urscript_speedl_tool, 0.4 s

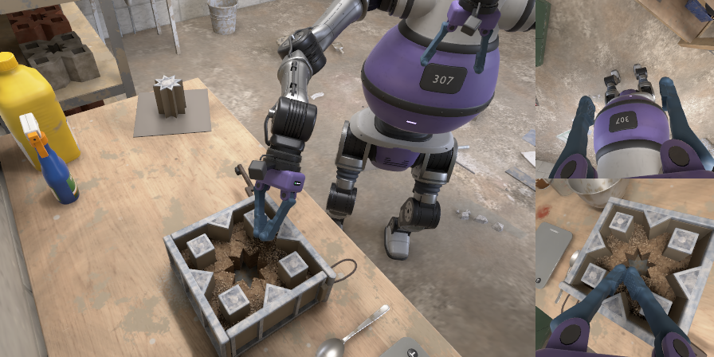R 15 551 381, -22 74 -63, -69 34 64, 0. L 420 398 734, 0 100 0, -98 0 20, 100. Camera 1570, 3 73 68, 100 -4 0

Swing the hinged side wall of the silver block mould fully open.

speedl(in_tool([-0.044, 0.026, 0.056, 0.00, 0.00, 0.00]), a=5) # right
rq_move(255) # right
speedl(in_tool([0.000, 0.000, 0.000, 0.00, 0.00, 0.00]), a=5) # left
rq_move(0) # left
